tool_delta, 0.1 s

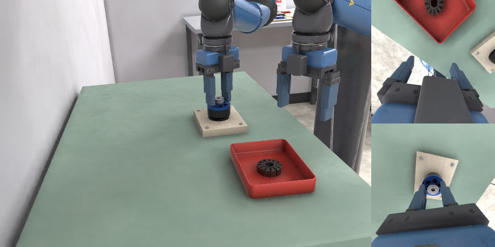R 65 305 839, 0 100 0, 87 0 50, 37. L 229 280 689, 0 100 0, -62 0 79, 94. Base. Camera 376, -2 40 91, 100 6 0

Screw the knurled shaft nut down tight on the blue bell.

R500500500500500445500 L500500500500500500500 B500500500
